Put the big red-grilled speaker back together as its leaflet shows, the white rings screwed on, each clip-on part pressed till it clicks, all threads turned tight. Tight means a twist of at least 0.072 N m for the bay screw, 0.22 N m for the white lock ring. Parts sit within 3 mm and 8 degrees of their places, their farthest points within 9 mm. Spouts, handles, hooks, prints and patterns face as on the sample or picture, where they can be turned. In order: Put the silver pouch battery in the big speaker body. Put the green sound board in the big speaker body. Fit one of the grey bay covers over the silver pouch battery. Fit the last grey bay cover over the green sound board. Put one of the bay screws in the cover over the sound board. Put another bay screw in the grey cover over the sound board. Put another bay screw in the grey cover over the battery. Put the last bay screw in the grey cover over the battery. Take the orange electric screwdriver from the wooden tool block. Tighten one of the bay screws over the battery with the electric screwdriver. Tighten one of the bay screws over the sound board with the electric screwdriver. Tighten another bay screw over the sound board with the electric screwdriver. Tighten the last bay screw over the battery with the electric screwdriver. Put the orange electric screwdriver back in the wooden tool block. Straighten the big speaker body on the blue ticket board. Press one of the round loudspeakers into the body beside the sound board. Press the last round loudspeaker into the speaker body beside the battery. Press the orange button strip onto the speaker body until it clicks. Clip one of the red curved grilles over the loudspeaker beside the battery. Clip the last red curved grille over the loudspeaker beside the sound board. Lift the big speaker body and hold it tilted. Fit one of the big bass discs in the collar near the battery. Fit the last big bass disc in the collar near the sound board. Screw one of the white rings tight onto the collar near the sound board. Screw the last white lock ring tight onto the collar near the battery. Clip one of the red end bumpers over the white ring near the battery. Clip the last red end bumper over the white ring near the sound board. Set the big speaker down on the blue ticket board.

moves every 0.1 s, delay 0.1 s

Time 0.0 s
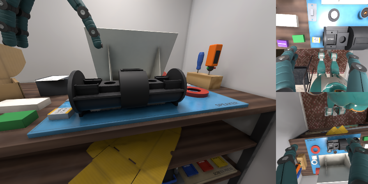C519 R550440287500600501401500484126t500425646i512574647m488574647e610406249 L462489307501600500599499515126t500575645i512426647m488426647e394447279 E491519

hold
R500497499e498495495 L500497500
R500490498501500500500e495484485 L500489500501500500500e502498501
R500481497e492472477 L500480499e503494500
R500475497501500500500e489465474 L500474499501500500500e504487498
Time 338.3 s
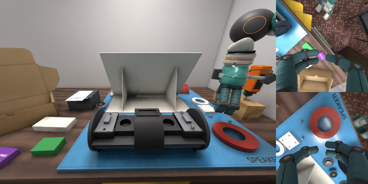C523 R573544321500600500438500421015t500483629i512515630m488516630e625465271 L429518276500600501433501426015t500517629i512485631m488485631e371460229 E491523

R518511506500537500500
R517510507500538499500
R517510506500538499500
R517510506500537500500
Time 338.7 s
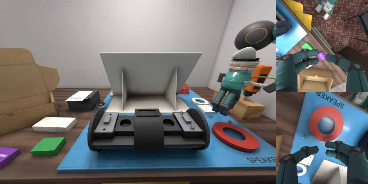C523 R581549324500600500405500468015t500483629i512515630m488516630e626467270 L429518276500600501433500426015t500517629i512485631m488485631e371460229 E491523

R518511507500537500500
R517510507500537500500
R517510506500537499500e501500499
R517510506500537499500
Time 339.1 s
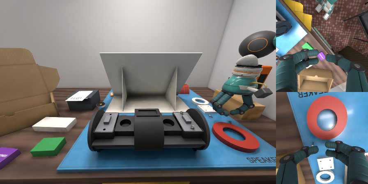C523 R589554327500600499403500524015t500483629i512515630m488516630e627468269 L429518276500600501433500426015t500517629i512485631m488485631e371460229 E491523

R515509506500533500500
R512507504501527500500
R510505503501521499500
R508504503500516499500
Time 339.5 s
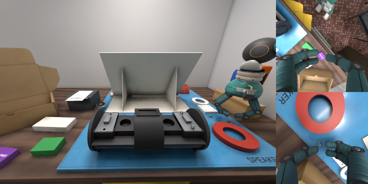C523 R594557329500600500422500562015t500483629i512515630m488516630e627469268 L429517276500600501433500426015t500517629i512485631m488485631e370460229 E491523

R504503502500508500500
hold
R500500500500500500500
hold
R500501500
R501504501500501500500
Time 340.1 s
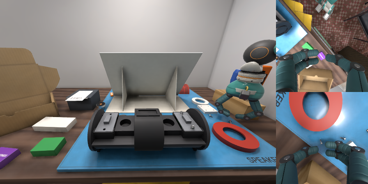C523 R595557329500600500427500568015t500483629i512515630m488516630e627470268 L429518276500600501433500426015t500517629i512485631m488485631e371460229 E491523

R502507501500502500500
R501509501500502500500
R501510500500502500500
R501509500
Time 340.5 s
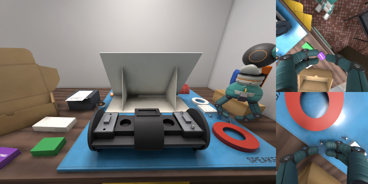C523 R596561330500600500428500570015t500483629i512515630m488516630e627472269 L429518276500600501433500426015t500517629i512485631m488485631e371460229 E491523

R500507500
hold
R500501500
hold
